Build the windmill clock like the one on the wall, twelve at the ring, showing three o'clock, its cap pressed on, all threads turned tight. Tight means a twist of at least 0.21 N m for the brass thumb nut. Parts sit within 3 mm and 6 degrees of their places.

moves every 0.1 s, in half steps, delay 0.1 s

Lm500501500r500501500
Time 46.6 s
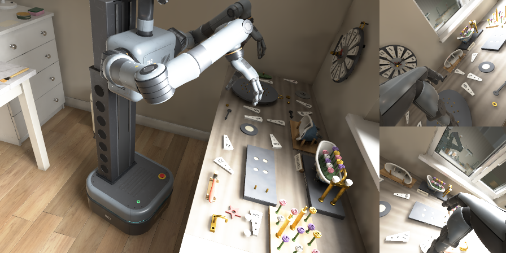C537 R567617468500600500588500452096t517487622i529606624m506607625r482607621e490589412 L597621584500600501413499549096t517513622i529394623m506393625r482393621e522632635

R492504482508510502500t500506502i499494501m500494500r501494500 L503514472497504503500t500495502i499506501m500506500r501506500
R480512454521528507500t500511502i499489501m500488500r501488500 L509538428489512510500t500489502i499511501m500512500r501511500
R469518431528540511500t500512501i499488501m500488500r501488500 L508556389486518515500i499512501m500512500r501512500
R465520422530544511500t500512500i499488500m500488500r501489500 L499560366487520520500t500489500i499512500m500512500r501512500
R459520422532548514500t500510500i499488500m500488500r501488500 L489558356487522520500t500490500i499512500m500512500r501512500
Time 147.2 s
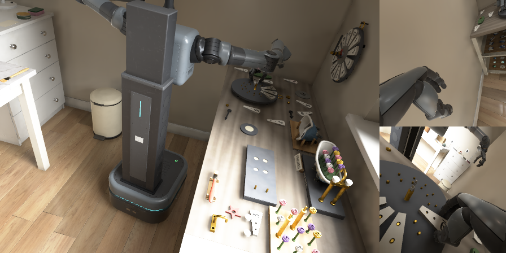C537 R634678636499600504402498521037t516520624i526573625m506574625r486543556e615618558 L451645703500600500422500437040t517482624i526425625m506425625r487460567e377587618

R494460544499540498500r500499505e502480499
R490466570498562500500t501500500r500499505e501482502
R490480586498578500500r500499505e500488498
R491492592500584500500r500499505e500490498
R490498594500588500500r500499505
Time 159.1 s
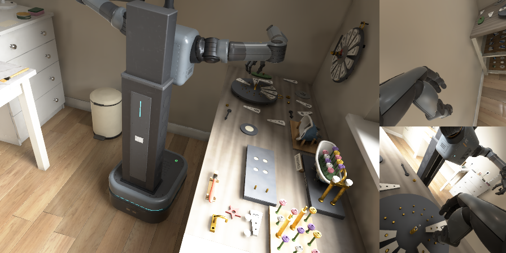C537 R623657616499600500400499504040t517519624i526575625m506575625r487540567e613596538 L451645703500600500422500437040t517482624i526425625m506425625r487460567e378588618

R558492456500602500500
R558496454502602499500
R558498454502602499500e450442435
R556500454500604498500
R556500456500604498500
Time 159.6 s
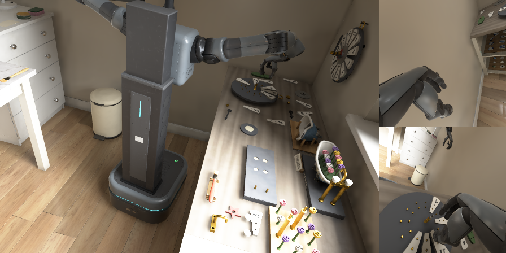C537 R637655605499600501440499580040t517519624i526575625m506575625r487540567e603582522 L451645703500600500422500437040t517482624i526425625m506425625r487460567e378588618

R558500456500604498500e447454463
R558500456500602498500e451460472
R555498458500600498500
R546498463500586498500
R535498473500568498500
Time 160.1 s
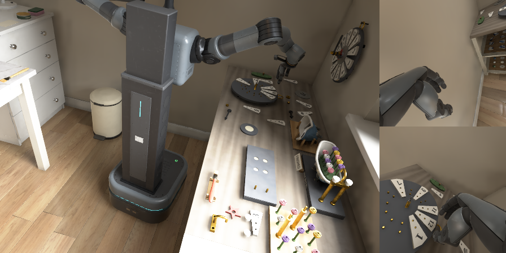C537 R654655592500600500541500591040t517519624i526575625m506575625r487540567e587566517 L451645703500600500422500437040t517482624i526425625m506425625r487460567e377587618

R526500484500550498500
R519502488500538500500
R518502486500532500500e490478535
R518500486500532498500e495496505
R517500488500534500500e499502496
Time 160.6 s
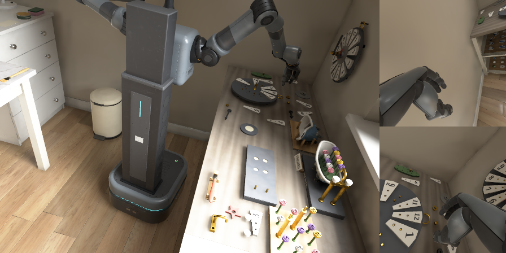C537 R660655587500600500573500568040t517519624i526575625m506575625r487540567e583557528 L451645703500600500422500437040t517482624i526425625m506425625r487460567e377587618

R517500488500534500500e502502499
R523500483500540498500e508510485
R533500475502560499500e519530463
R545502465502580499500e534548459
R553506459502594500500e545550482
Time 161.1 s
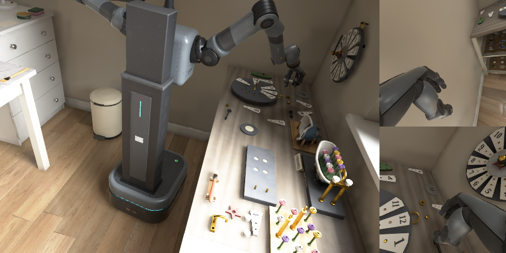C537 R668655581500600500597500526040t517519624i526575625m506575625r487540567e587563521 L451645703500600500422500437040t517482624i526425625m506425625r487460567e377588618

R557514458500600500500
R557534460500604500500
R555552458500602498500
R553560457500596500500
R544556461500584500500
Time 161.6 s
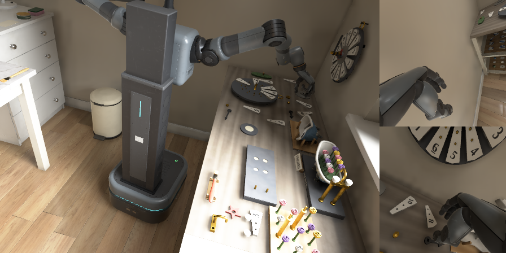C537 R681662571500600500584500446040t517519624i526575625m506575625r487540567e601577524 L451645703500600500422500437040t517482624i526425625m506425625r487460567e377588618

R524538475500556500500
R511518488498530500500
R503504495498512500500
R499502498500504500500
hold
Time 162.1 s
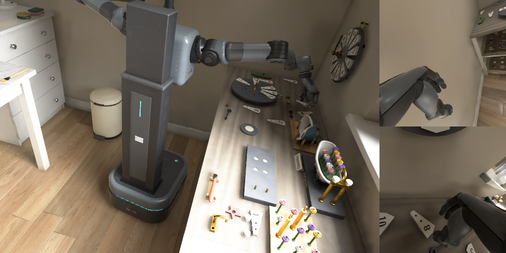C537 R688670566500600500551500414040t517519624i526575625m506575625r487540567e610595529 L451645703500600500422500437040t517482624i526425625m506425625r487460567e377588618

hold
hold
hold
R502506500t500496500i500504500m500504500
R506516501t500492500i501508500m500508500
R510532502
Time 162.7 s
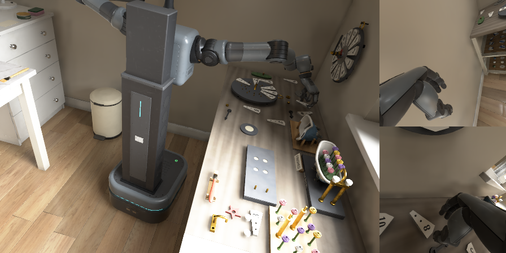C537 R688671565500600500550500414041t517518624i526575625m506576625r487540567e610595529 L451645703500600500422500437040t517482624i526425625m506425625r487460567e377588618

R514542503
R514548503
R512548503
R506544501
R502540500
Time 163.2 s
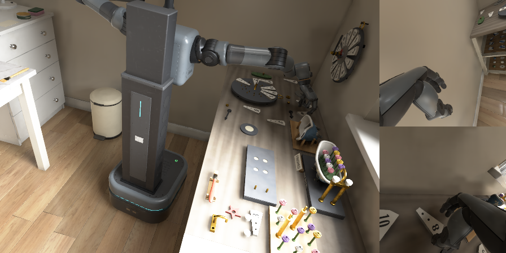C537 R692682566500600500551500414055t517511624i527582625m506583625r487540567e613604531 L451645703500600500422500437040t517482624i526425625m506425625r487460567e377588618

R500528500
R500514500
hold
hold
R500504500
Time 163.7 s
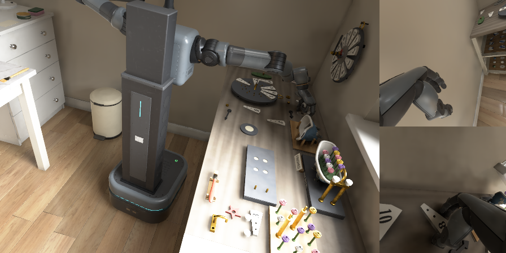C537 R692688566500600500550500414055t517511624i527582625m506583625r487540567e613608532 L451645703500600500422500437040t517482624i526425625m506425625r487460567e377588618

R500508500
hold
Rt500501500
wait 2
R500502500t500506500i500495500m500495500
R500496500t500505500
Rt500505500i500495500m500495500
Rt500504500i500495500m500495500
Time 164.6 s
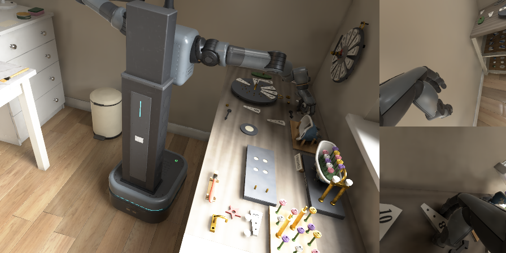C537 R692688566500600500550500414047t517515624i526578625m506579625r487540567e613608532 L451645703500600500422500437040t517482624i526425625m506425625r487460567e377588618

Rt500504500i500495500m500495500
Rt500504500i500495500m500495500
R500502500t500504500i500495500m500495500
R500506500t500504500i500495500m500495500
R500506498t500500499i500499500m500499500
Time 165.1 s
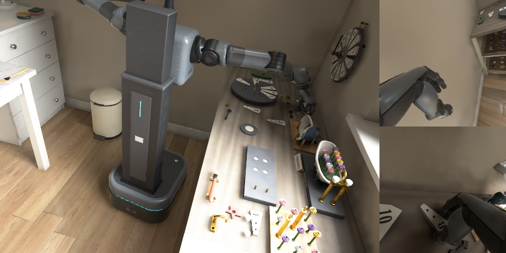C537 R692688566500600500550500414036t517519624i526571625m506572625r487540567e613608532 L451645703500600500422500437040t517482624i526425625m506425625r487460567e377588618

R498508500t501510498i500496499m500496498r500500499
Rt501520496i499492498m500492497r500500497
Rt502527493i499489497m500489496
R500504498i499489497r500500497
R501504496t502526493i499488497m500487496r500500497
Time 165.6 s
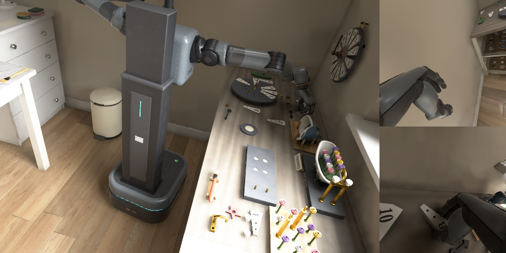C537 R692688567500600501551501414032t517521623i526570624m506570624r487540564e613608532 L451645703500600500422500437040t517482624i526425625m506425625r487460567e377588618

Rr500500497
Rr500500497
Rr500500497
hold
R500502498r500501498
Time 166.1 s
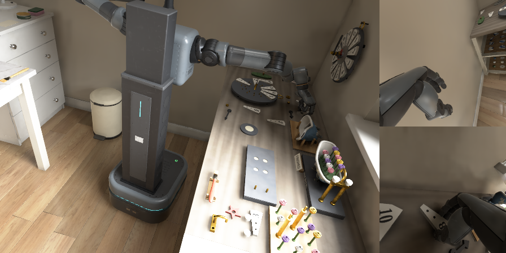C537 R692688567500600501551500414032t517521623i526569624m506570624r487540559e613608532 L451645703500600500422500437040t517482624i526425625m506425625r487460567e377588618

R500498498
R498490500498496500500
R491466510500480500500t503526493r500501499
R481440520500462500500
R465418535500436500500
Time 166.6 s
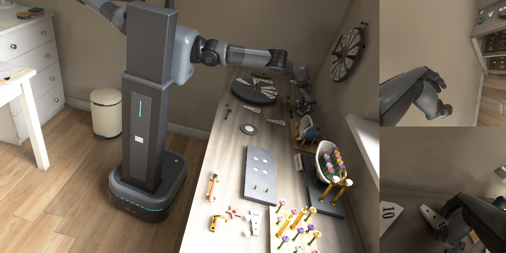C537 R691684568500600500559500419032t516522623i526569624m506570624r487542557e612605531 L451645703500600500422500437040t517482624i526425625m506425625r487460567e378588618

R452408548500412500500
R442406554500400502500
R440406556500394502500
R442410554500394502500
R444418553500396502500
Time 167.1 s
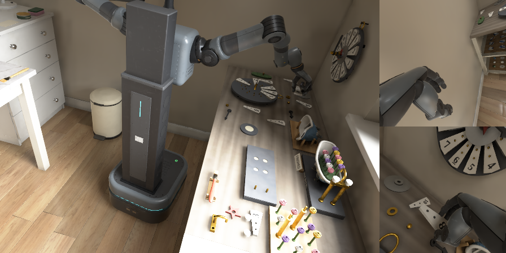C537 R677659581500600500600500493032t516522623i526569624m506570624r487542557e597572525 L451645703500600500422500437040t517482624i526425625m506425625r487460567e378588618

R450440548500406502500
R457462543500416502500
R459478542501420502500
R459488542501420502500
R457496543500416502500
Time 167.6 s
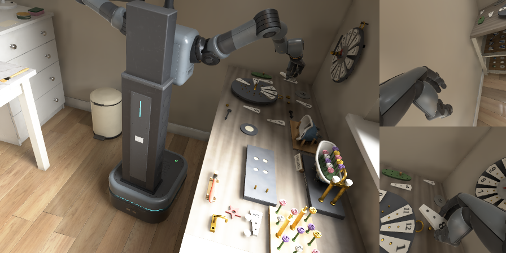C537 R663647593500600500572500569032t516522623i526569624m506570624r487542557e587565518 L451645703500600500422500437040t517482624i526425625m506425625r487460567e377588618

R452500546500412502500
R449502552500404502500
R444500557500396502500
R441500558500392502500
R442502556498390501500
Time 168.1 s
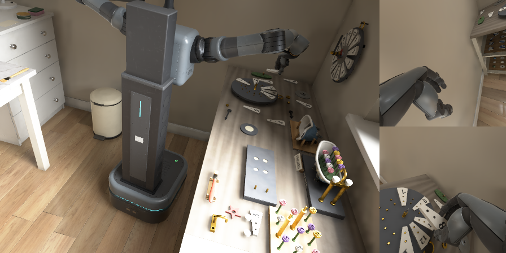C537 R648647608500600500481500598032t516522623i526569624m506570624r487542557e601583518 L451645703500600500422500437040t517482624i526425625m506425625r487460567e377588618

R442502556498390501500
R444504557500392502500
R441510558500392502500
R442520556498394500500
R442542556498394500500
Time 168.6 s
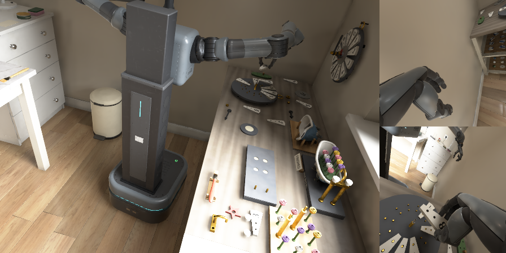C537 R633648622500600501410500544032t516522623i526569624m506570624r487542557e611592537 L451645703500600500422500437040t517482624i526425625m506425625r487460567e377588618

R444564555498396500500e510546615
R450580548498410500500e500542603
R460588538500428500500t504526493r500501499
R475582521500454500500
R488568507500478500500
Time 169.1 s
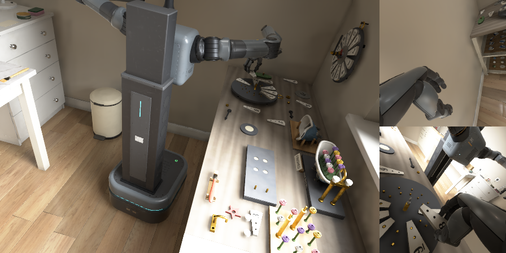C537 R620669635500600500408500461032t517522623i526569624m506570624r486543556e614606567 L451645703500600500422500437040t517482624i526425625m506425625r487460567e377587618

R498542501
R500522500
hold
hold
hold
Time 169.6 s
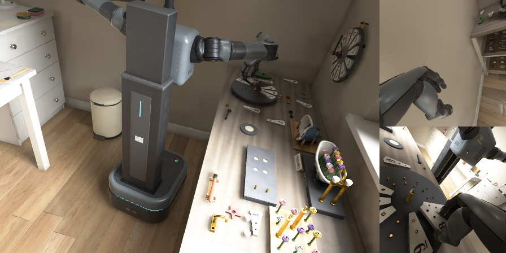C537 R619676635500600500409500459032t517522623i526569624m506570624r486543556e613609569 L451645703500600500422500437040t517482624i526425625m506425625r487460567e377587618

hold
R502506500500502500500
R504512501500504502500
R502518500
R500518500
R500514500
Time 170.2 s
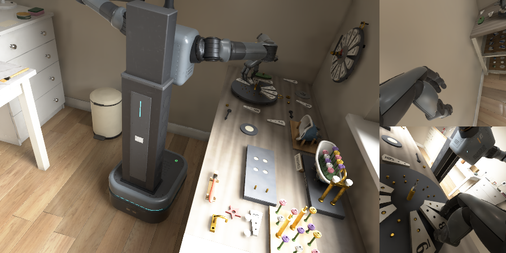C537 R620679635499600500408499460031t518522623i526569624m506570625r486543556e613611569 L451645703500600500422500437040t517482624i526425625m506425625r487460567e377587618

R500510500
hold
Rt501523493i499487497m500485495
hold
hold
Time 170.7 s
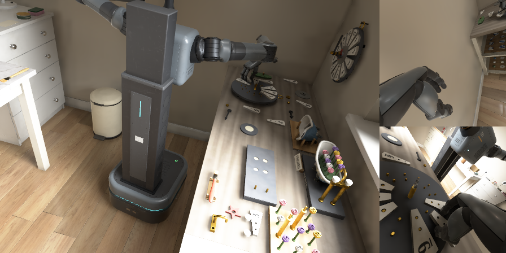C537 R620680635499600500408499460021t519529623i525565624m506567624r486543556e613611569 L451645703500600500422500437040t517482624i526425625m506425625r487460567e377587618

Rt500516496i499491498m500490497
Rt500506499i500497499m500497499
Rt501500500i500501500m500501500
Rt501500500i500502500m500502500
Rt500499500i500503500m500502500
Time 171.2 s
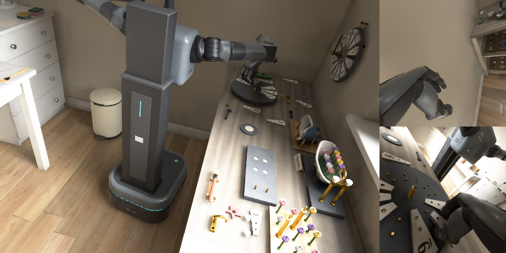C537 R620680636499600500408499460024t519526623i525566624m506568624r486543556e613611569 L451645703500600500422500437040t517482624i526425625m506425625r487460567e377587618

hold
hold
hold
hold
hold
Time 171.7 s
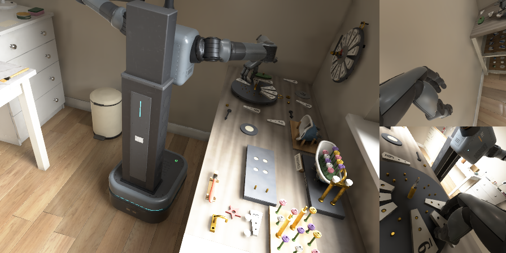C537 R620680635499600500408499460027t519526623i525568624m506569624r486543556e613611569 L451645703500600500422500437040t517482624i526425625m506425625r487460567e377587618

hold
R500498500t500500499
hold
R500494500t500499500m500501500r500499503
R502488500500502500500t499498501i500501500r500498506
R510474502500512500500i500502500r500498508
R521462507500526500500t499498500r500499506
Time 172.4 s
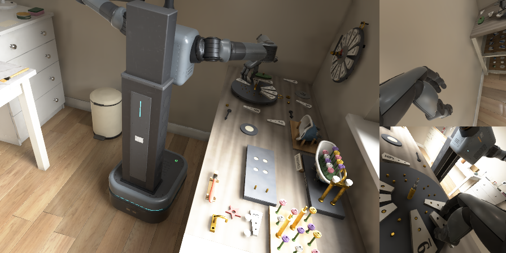C537 R620679636499600500408499461028t518525623i526569624m506570624r487542559e613611569 L451645703500600500422500437040t517482624i526425625m506425625r487460567e377587618

R540462514500548500500t499499500r500500504e499480494
R556470517500568498500r500500503
R563484519500578498500
R566496518500582500500
R567500520502584500500
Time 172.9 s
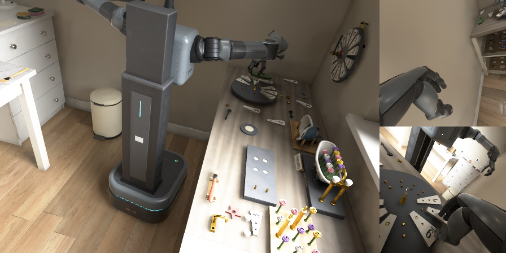C537 R631671639500600500400500509031t517523623i526570624m506570624r487540566e614608567 L451645703500600500422500437040t517482624i526425625m506425625r487460567e377587618

R567500522502582499500e503490478
R567500520500582498500
R567498520500582498500
R567500520500584498500
R565502521501582496500
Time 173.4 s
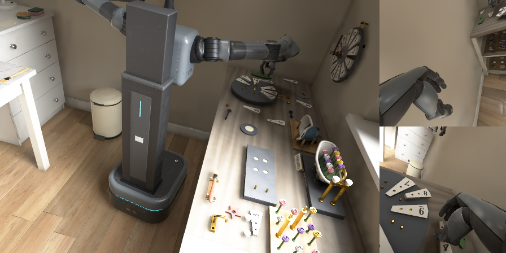C537 R650670645499600500436500577031t517523623i526570624m506570624r487540567e615606562 L451645703500600500422500437040t517482624i526425625m506425625r487460567e377588618

R563500521501578496500
R555500519502572499500e500484490
R540500514500552498500
R523500507500528498500
R509502504500512498500
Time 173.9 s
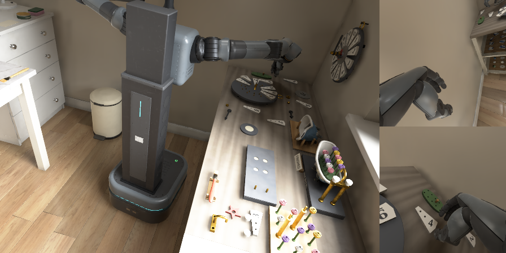C537 R665670650499600500498500600031t517523623i526570624m506570624r487540567e615603559 L451645703500600500422500437040t517482624i526425625m506425625r487460567e377587618

hold
hold
hold
R498504501t500494500i501506500m500507500
R495510503t500488500i501512500m500512500
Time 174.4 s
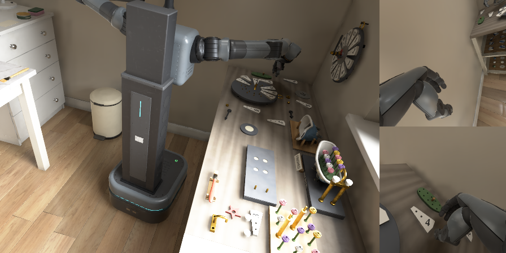C537 R667670651500600500504500600031t517523623i526571624m506570624r487540567e615603558 L451645703500600500422500437040t517482624i526425625m506425625r487460567e377588618

R493518504m500511500
R490524506
R490526508
R490526508
R490526508
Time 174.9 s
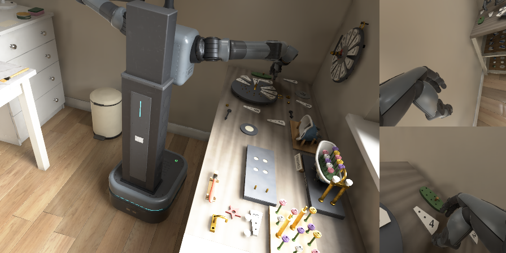C537 R664676652500600500504500600054t517511623i527582624m506583625r487540567e615605559 L451645703500600500422500437040t517482624i526425625m506425625r487460567e377588618

R490526508500502500500
R490528508
R492532506
R496534501
R500532500
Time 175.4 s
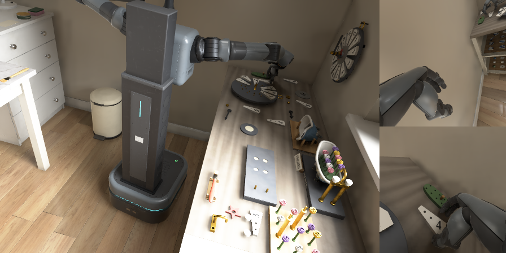C537 R662685654500600500505500600055t517511623i527582624m506583625r487540567e615609561 L451645703500600500422500437040t517482624i526425625m506425625r487460567e377588618

R500522500
R500512500
hold
Ri500500501
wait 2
R500502500t500506500i500495500m500495500
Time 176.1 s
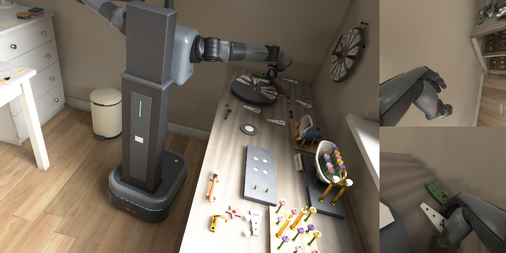C537 R662688654500600501505499600055t517511623i527582625m506583624r487540567e615610562 L451645703500600500422500437040t517482624i526425625m506425625r487460567e377587618

R500498500
R500496500m500495500
R500498498t500504500i500495500m500495500
Rt500503500i500495500m500495500
Rt500503500i500495500m500495500
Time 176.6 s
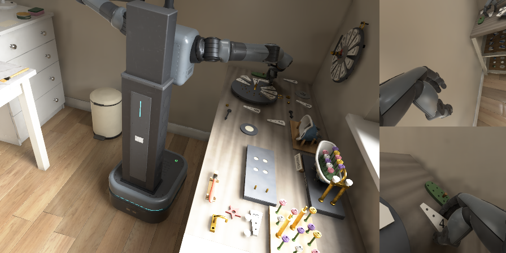C537 R662687654500600500505500600041t517518623i526576625m506575624r487540567e615610562 L451645703500600500422500437040t517482624i526425625m506425625r487460567e377588618

R500502500t500503500i499495500m500495500
R500504500t500504500i499495500m500495500
R500506500t500501500i500499500m500499500
Rt500510499i500495499m500496499r500500499
Rt501520496i499491498m500492497r500500497
Rt502527493i499487497m500489496
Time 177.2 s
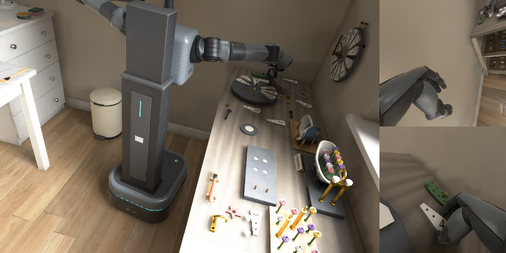C537 R662688654500600500505500600035t517520624i526571625m506571625r487541566e615610562 L451645703500600500422500437040t517482624i526425625m506425625r487460567e377587618

Rt502525493m500488496r500500497
Rt503526493i499485496m500486495r500500497
Rr500500497
Rr500500497
Rr500500497
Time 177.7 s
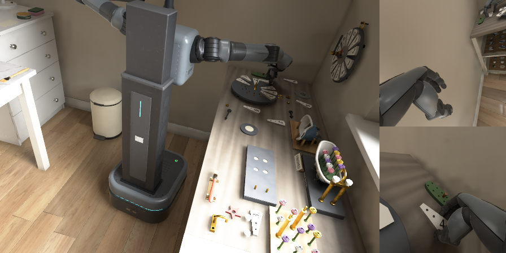C537 R662688655500600500505500600033t516521623i526570625m506571624r487541561e615610562 L451645703500600500422500437040t517482624i526425625m506425625r487460567e377588618

hold
R499504498r500501498
R499500498
R500494498e500490502
R500474500r500501499
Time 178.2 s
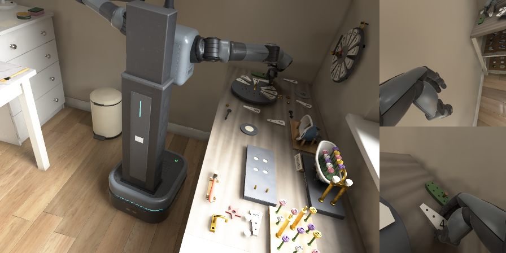C537 R662688654500600500505500600032t516521623i526570625m506571624r487541558e615610562 L451645703500600500422500437040t517482624i526425625m506425625r487460567e377588618

R500450500
R500434500t502524492i499488497m500488496r500501499
R500424500t503525492i499489497m500489497
R500424500
R500430500i499491498
